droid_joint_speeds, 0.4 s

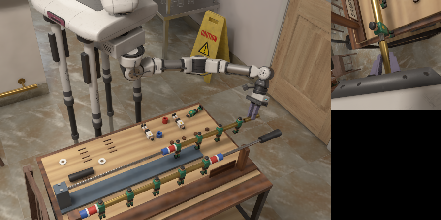R joints -61 83 67 58 77 99 114, 819 256 129, 14 -51 -85, -88 32 -34, 20. Torso joints 586. Base. Camera 1338 -1047 1371, -47 57 -68, 75 66 4

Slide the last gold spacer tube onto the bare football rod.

[-0.04, -0.02, 0.00, 0.12, 0.00, -0.02, -0.08, 1.00, 0.000, 0.000, 0.000, 0.000]
